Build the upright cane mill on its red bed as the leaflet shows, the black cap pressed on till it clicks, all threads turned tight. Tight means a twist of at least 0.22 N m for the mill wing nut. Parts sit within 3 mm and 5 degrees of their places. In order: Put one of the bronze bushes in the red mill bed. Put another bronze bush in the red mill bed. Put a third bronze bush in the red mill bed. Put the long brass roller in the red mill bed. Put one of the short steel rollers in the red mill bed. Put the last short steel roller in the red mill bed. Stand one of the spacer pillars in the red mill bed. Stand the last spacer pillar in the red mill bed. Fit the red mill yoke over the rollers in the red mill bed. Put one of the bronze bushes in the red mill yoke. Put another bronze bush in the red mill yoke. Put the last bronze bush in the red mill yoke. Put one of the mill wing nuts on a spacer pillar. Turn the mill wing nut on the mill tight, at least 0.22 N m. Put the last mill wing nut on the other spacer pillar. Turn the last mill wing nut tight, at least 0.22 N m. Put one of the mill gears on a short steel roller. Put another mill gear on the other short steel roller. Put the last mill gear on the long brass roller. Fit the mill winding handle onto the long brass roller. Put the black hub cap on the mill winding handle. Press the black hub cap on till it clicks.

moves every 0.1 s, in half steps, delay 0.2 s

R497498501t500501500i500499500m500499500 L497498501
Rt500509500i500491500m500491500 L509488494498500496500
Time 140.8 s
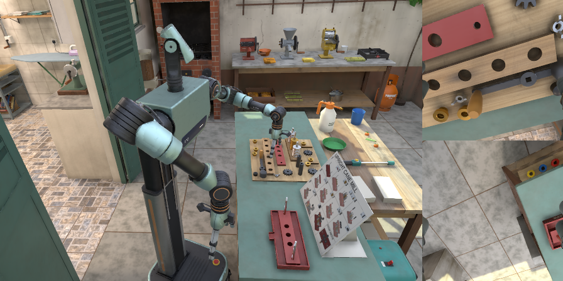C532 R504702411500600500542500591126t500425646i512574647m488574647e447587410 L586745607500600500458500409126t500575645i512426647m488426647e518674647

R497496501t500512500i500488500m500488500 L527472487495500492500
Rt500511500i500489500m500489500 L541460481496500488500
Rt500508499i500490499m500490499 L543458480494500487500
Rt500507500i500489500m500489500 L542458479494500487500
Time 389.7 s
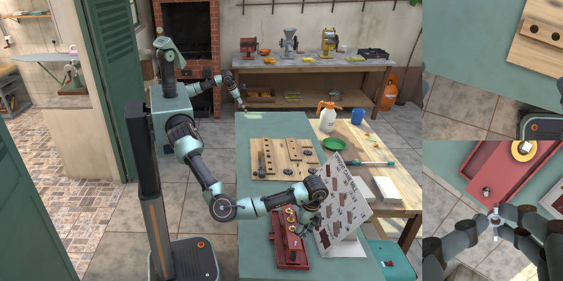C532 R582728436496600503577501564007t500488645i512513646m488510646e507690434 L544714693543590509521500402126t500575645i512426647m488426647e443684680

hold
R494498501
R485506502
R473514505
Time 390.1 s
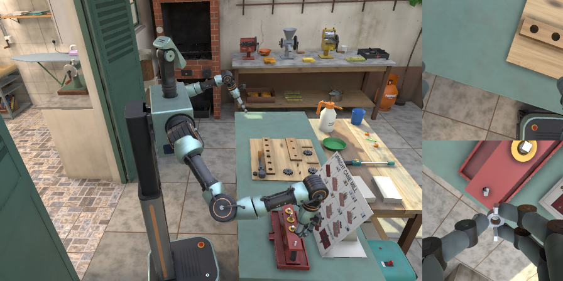C532 R582728437496600503577501564007t500488645i512513646m488510646e507690434 L544714694543590509521500402126t500575645i512426647m488426647e443684680

R472528506
R479536503
R489534503t500512494i500489495m500493498
R496526502
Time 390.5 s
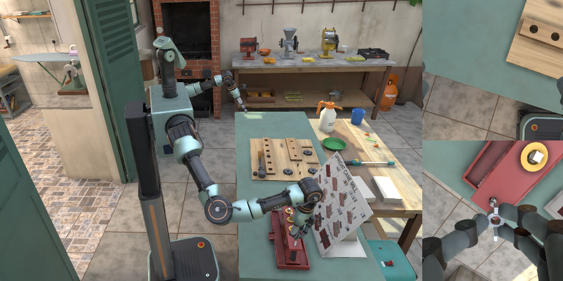C532 R577733438496600503577501564007t500488645i512513646m488510646e501690431 L544714694543590509521500402126t500575645i512426647m488426647e443684680

hold
R498502499
hold
hold
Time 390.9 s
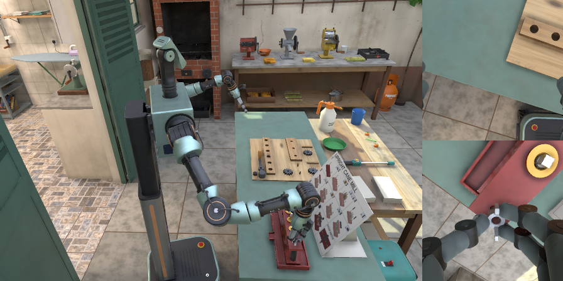C532 R577737438496600503577501564007t500488645i512513646m488511647e501691431 L544714694543590509522500402126t500575645i512426647m488426647e443684680

hold
R497502498498500492500
R497506498498502485500t500511495m500491496
R494508498
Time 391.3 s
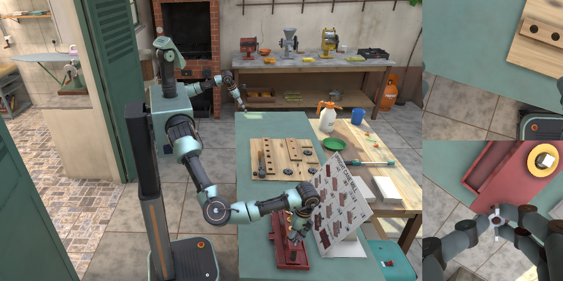C532 R577737438497600503577501564007t500488645i512513646m488511647e501691431 L544714694543590509521500402126t500575645i512426647m488426647e443684680

R494508498500500496500
R498508499
R500508500
R497510501
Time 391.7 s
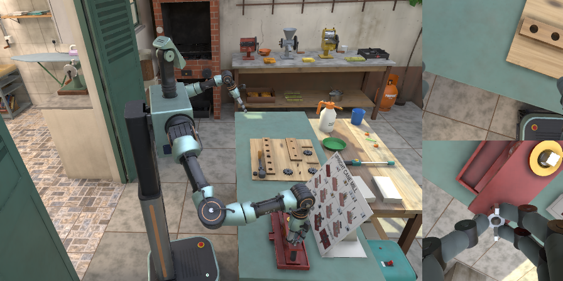C532 R577739438503600502577496563007t500488645i512513646m488510646e496689427 L544714694543590509521500402126t500575645i512426647m488426647e443684680

R498508499
R497508498
R496508500
hold
